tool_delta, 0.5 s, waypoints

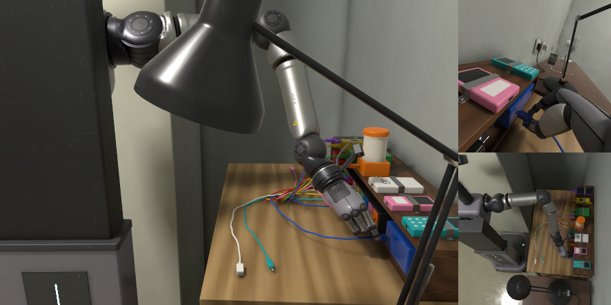R 265 342 635, 56 82 -11, -6 -9 -99, 1, tips 12 30 104, 13 50 105, 5 38 52, -8 36 47. Base. Camera 392, 0 28 96, 100 1 0

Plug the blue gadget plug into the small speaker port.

R495499498500501500499t504511496i502486495m500500500r500500500
